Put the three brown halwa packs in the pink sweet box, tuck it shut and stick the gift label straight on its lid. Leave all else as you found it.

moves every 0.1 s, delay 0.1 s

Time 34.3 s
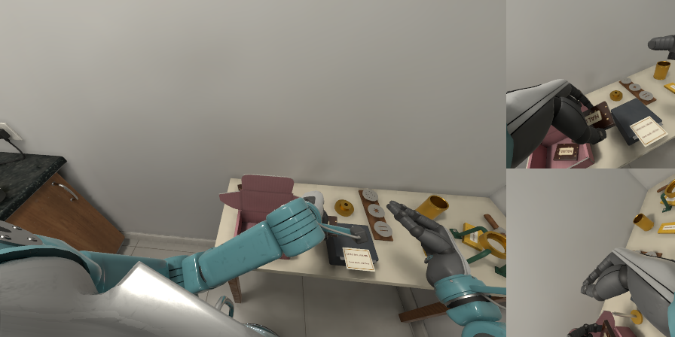C546 R569586304438487577569537562000t515539624i517551625m506544568e567609185 L539610308544590497492500400030t514485624i515424626m506455563e457609273

Rt500502498 B490531501
B492523501
Rt500503499 B495516501
Ri501498499 B497508500
hold
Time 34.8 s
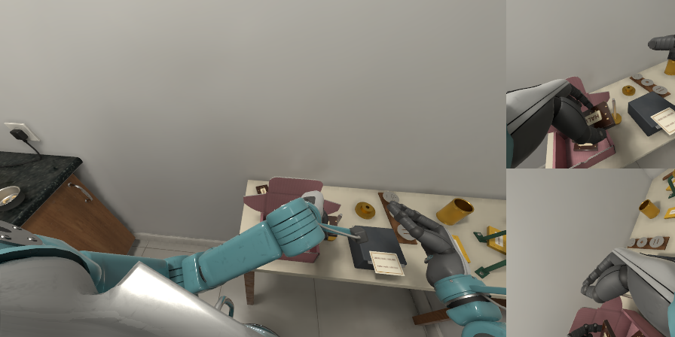C546 R569586304438487577569537562000t515539623i517550625m506544568e566609185 L539610308544590497492500400030t515485624i515424626m506455563e456609273

hold
hold
hold
hold
L490516506
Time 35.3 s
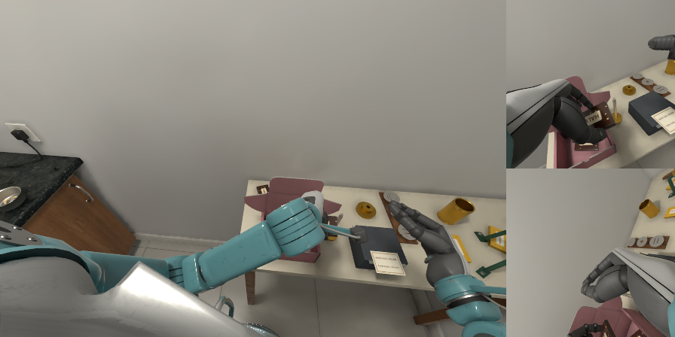C546 R569586304438487577569537562000t515539623i518551625m506544568e566609185 L539610308544590497492500400030t515485624i515424626m506455563e457609273

L481532511e461502511
L476539514e452499517
Ri500497499 L476538515e457497510
L477539514
L478536513
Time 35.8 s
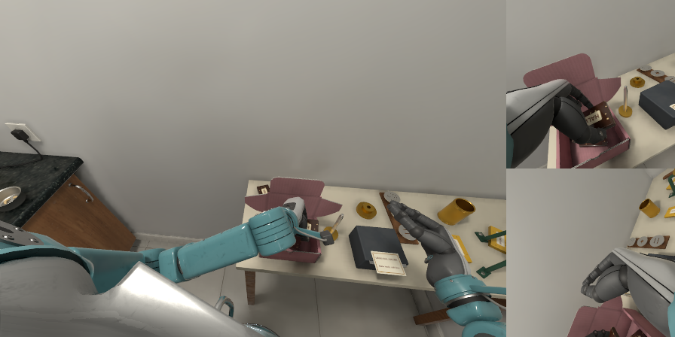C547 R569586304438487577569537562000t515539623i518551625m506544568e566609185 L530625313544590497492500400030t515485624i515424626m506455563e440609276

L485523509
hold
hold
hold
hold
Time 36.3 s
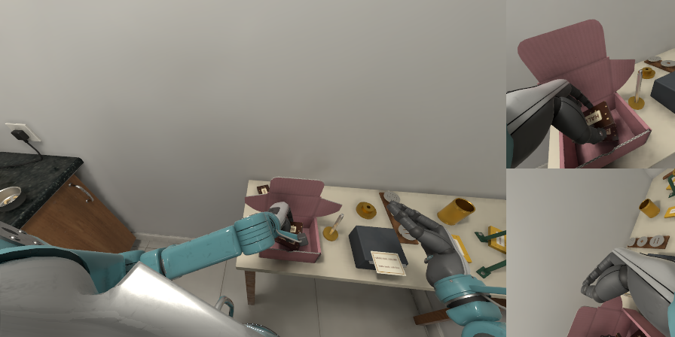C546 R569586304438487577569537562000t515539623i517551625m506544568e566609185 L524635317544590497492500400030t515485624i515424626m506455563e431609275

hold
L501499500
hold
hold
hold
L502509506
